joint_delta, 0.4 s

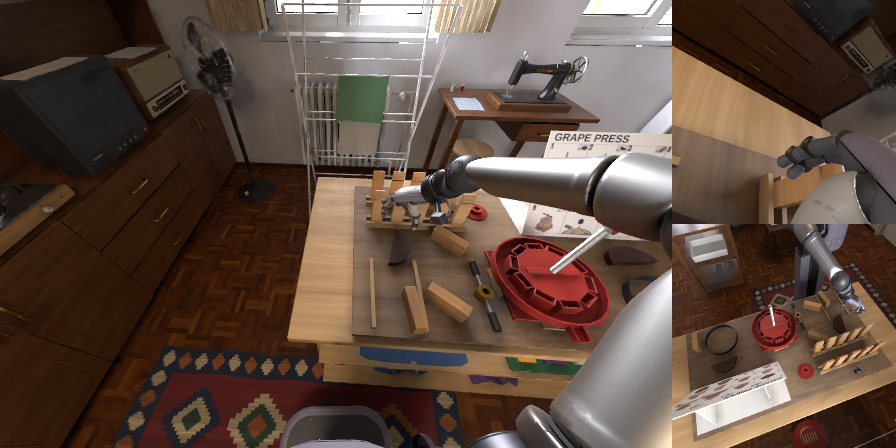R joints 142 36 17 95 -11 -33 -57, 540 -170 143, -1 -1 -100, 64 77 -1, 66, tips 12 1 105, 20 79 105, 5 79 105, -8 34 55. Torso joints 712. Base. Head -1 48. Camera 130 -3 583, 67 -1 -74, -1 -100 0

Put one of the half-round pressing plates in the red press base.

R290564627362475372241502t500498500i500501500m500500500r500500500 B500500500
